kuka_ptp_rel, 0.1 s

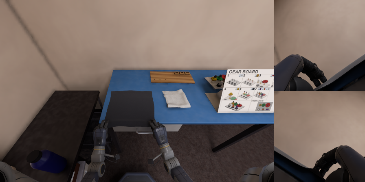R joints -32 -21 10 78 8 47 -3, 433 -95 836, 87 28 -40, 38 12 92, 16, tips 15 32 125, 24 63 125, 6 63 125, -10 40 59, -21 40 54. L joints -17 -25 6 80 18 49 -13, 431 199 837, 92 3 -40, -40 -2 -92, 9, tips 15 -37 123, 25 -61 126, 7 -61 126, -9 -41 60, -21 -40 54. Torso joints 615. Base. Head 0 46. Camera 111 0 1478, 70 0 -72, 0 -100 0

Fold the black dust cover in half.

R: GRIP(1.4)
R: SET_little({little_x -0.4, little_y 0.8, little_z -1.2})
L: PTP_REL {A1 0.02, A2 -0.16, A3 -0.02, A4 0.22, A5 0.03, A6 -0.06, A7 -0.03}
L: GRIP(0.0)
L: SET_ring({ring_x 0.0, ring_y 0.0, ring_z 1.2})
